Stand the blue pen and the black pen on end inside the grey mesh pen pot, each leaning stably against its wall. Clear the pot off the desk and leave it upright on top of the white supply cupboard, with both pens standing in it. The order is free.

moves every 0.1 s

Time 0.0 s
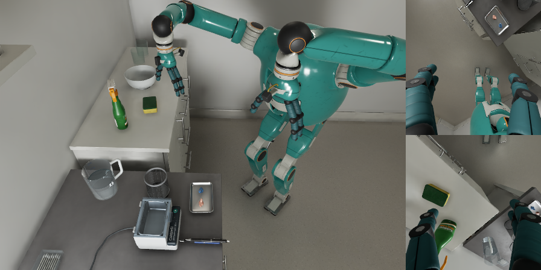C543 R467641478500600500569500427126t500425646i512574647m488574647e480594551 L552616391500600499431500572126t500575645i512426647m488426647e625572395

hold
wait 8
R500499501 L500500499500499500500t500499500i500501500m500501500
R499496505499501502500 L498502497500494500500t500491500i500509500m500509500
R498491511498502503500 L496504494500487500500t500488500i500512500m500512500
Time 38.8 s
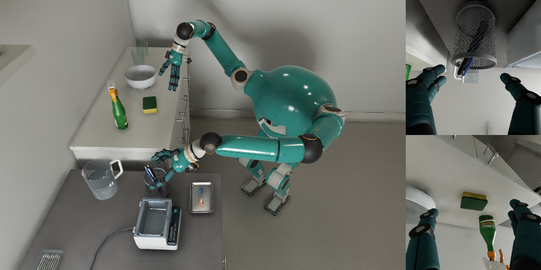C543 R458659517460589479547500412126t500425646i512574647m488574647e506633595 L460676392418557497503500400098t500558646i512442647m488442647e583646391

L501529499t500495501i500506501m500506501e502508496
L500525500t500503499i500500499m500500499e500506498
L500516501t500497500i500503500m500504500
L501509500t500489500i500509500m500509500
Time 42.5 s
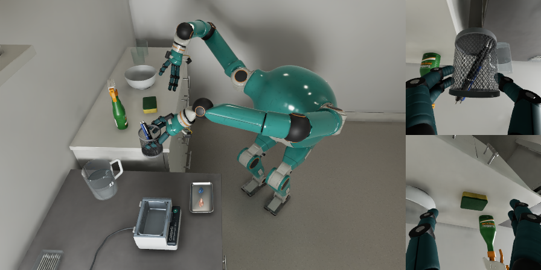C543 R458659517460589479547501412126t500425646i512574647m488574647e506633595 L453662425418557502497500400072t500547645i512458644m488458644e573634407

L489501553500503500500
L489502552500503500500
L489503551500502500500
L489507550500502500500
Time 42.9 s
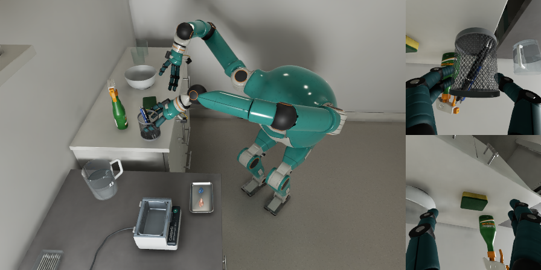C543 R458659517460589479547501412126t500425646i512574647m488574647e506633595 L448663449418557505494500400072t500547645i512458644m488458644e565633419

L492512538500502501500
L496517521
L499516508
L500512503
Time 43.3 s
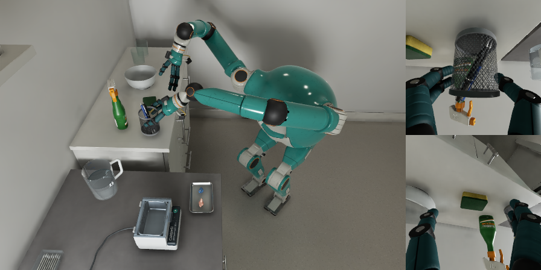C543 R458659517460589479547500412126t500425646i512574647m488574647e506633595 L445669460418557507492500400072t500547645i512458644m488458644e561635425

hold
L500502500
hold
hold
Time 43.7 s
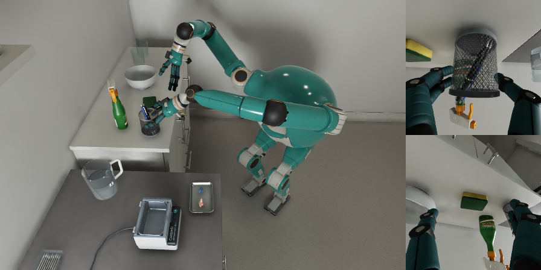C543 R458659517460589479547500412126t500425646i512574647m488574647e506633595 L445671460418557507492500400072t500547645i512458644m488458644e561636425

hold
L500501499
L500504499
L500506500
L500506500
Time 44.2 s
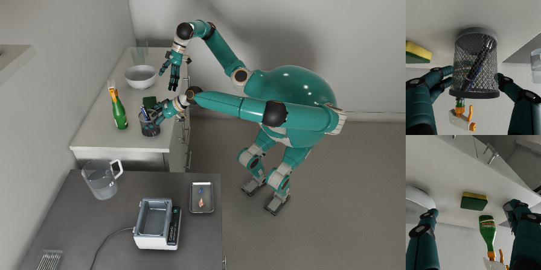C543 R458659517460589479547500412126t500425646i512574647m488574647e506633595 L445672460418557507492500400072t500547645i512458644m488458644e560636425

L500506500
L500499500
hold
hold
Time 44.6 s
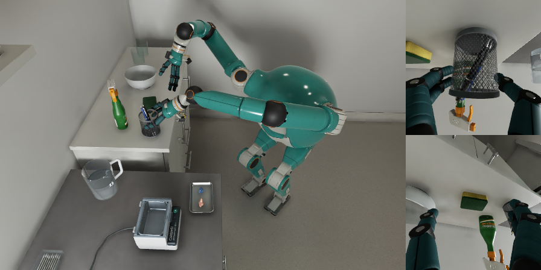C543 R458659517460589479547500412126t500425646i512574647m488574647e506633595 L445672460418557507492500400072t500547645i512458644m488457644e560636425

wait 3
Lt500489500i500508500m500508500
Lt500498500i500502500m500502500
Lt500501500i500499502m500499502
Lt500502500i500498502m500498502
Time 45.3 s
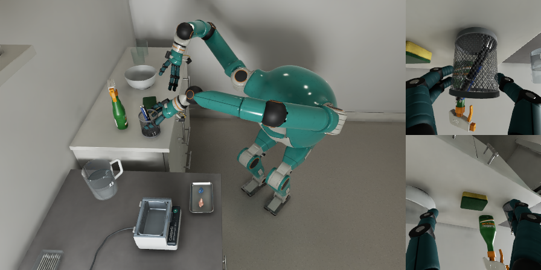C543 R458659517460589479547500412126t500425646i512574647m488574647e506633595 L445672460418557507492500400074t500548645i512457645m488456645e560636425

Lt500503500i500497502m500497502
L500499500t500505500i500494501m500494501
Lt500513500i500486500m500487500
L502499500t500517500i500482500m500482500
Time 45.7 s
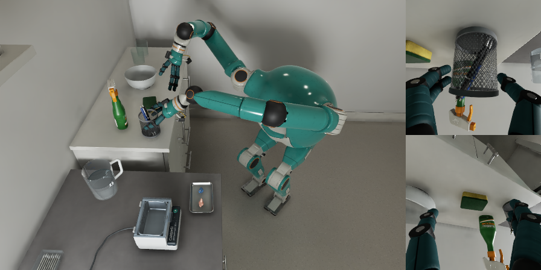C543 R458659517460589479547500412126t500425646i512574647m488574647e506633595 L445672460418557507492500400088t500555645i512449647m488449647e560636425

L508495499499500499500t500512500i500485500m500485500
L514490498i500491500e509493489
L522484499e512494481
L528479498e515496475
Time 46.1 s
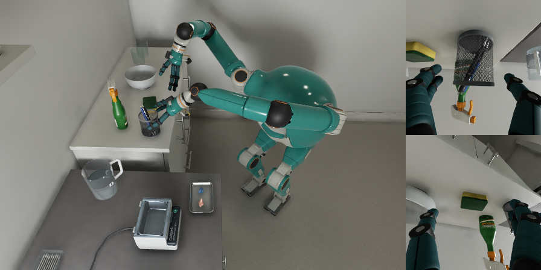C543 R458659517460589479547500412126t500425646i512574647m488574647e506633595 L451668460418557506492499400115t500567645i512434647m488434647e564634420

L531473497e517497474
L532471497e516499476
L531469497e517496480
L530468497e516494484
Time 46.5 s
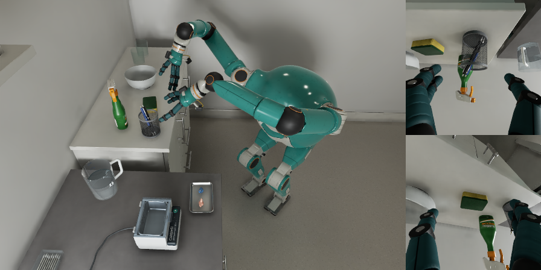C543 R458659517460589479547500412126t500425646i512574647m488574647e506633595 L465655458418557506492500400116t500567645i512434647m488434647e571632410

L526471498e513497487
L522476498
L516483499
L511488500
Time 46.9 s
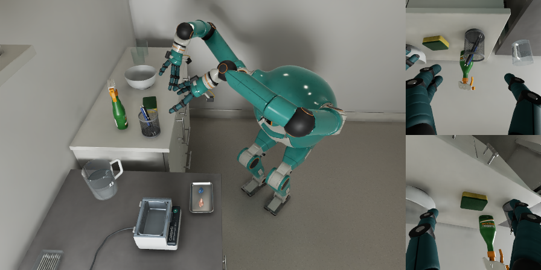C543 R458659517460589479547500412126t500425646i512574647m488574647e506633595 L475644458418557506492500400116t500567645i512434647m488434647e576630406

L505495499
hold
hold
hold
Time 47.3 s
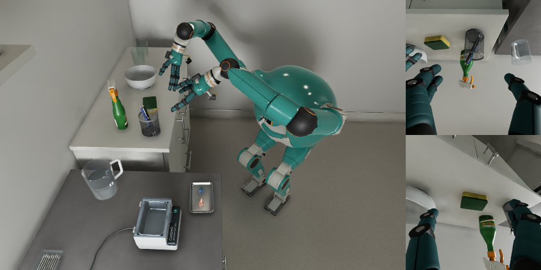C543 R458659517460589479547500412126t500425646i512574647m488574647e506633595 L476643457418557506492500400116t500567645i512434647m488434647e577629406

hold
hold
hold
hold
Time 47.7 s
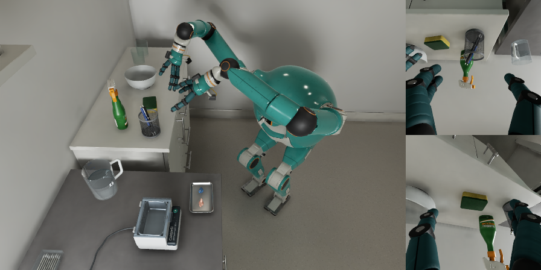C543 R458659517460589479547500412126t500425646i512574647m488574647e506633595 L476643457418557506492500400116t500567645i512434647m488434647e577629406

hold
hold
hold
hold
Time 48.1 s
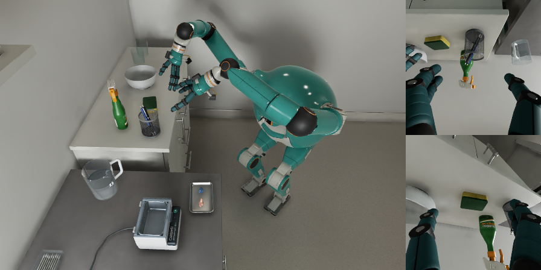C543 R458659517460589479547500412126t500425646i512574647m488574647e506633595 L476643457418557506492500400116t500567645i512434647m488434647e577629406

done
